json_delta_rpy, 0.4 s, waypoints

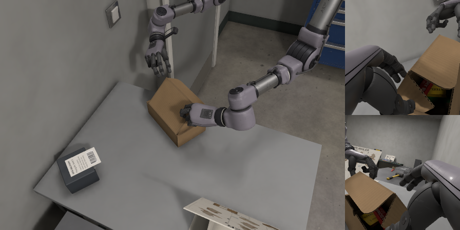R 507 -124 167, 14 68 -72, 73 42 54, 80, tips 15 -1 124, 25 94 126, 5 94 125, -11 40 66, -27 37 59. L 548 112 136, 5 -50 -87, -62 66 -42, 43, tips 15 -18 124, 23 -77 126, 5 -76 125, -11 -40 66, -27 -38 59. Base. Camera 977 649 1012, -33 -53 -78, -81 59 -5

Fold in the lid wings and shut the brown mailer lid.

{"right": {"position": {"x": -10.1, "y": 26.6, "z": 11.5}, "rotation": {"roll": 0.7, "pitch": 2.7, "yaw": 0.0}, "thumb": {"thumb_x": 0.2, "thumb_y": 0.0, "thumb_z": 0.7}, "index": {"index_x": -0.1, "index_y": 0.2, "index_z": 0.0}, "middle": {"middle_x": 0.0, "middle_y": 0.2, "middle_z": 0.0}, "ring": {"ring_x": -0.1, "ring_y": -0.1, "ring_z": -0.3}, "little": {"little_x": -0.3, "little_y": -0.1, "little_z": 0.1}}, "left": {"position": {"x": 1.5, "y": 0.3, "z": 4.5}, "rotation": {"roll": 7.1, "pitch": 1.3, "yaw": -3.5}, "grip": 0.43, "index": {"index_x": 0.0, "index_y": 2.9, "index_z": -1.0}, "middle": {"middle_x": 0.0, "middle_y": -0.1, "middle_z": 0.0}, "ring": {"ring_x": -0.1, "ring_y": 0.0, "ring_z": 0.1}, "little": {"little_x": -0.1, "little_y": 0.0, "little_z": 0.1}}, "base": {"forward": -0.1, "left": 0.0, "turn_left": 0.0}}
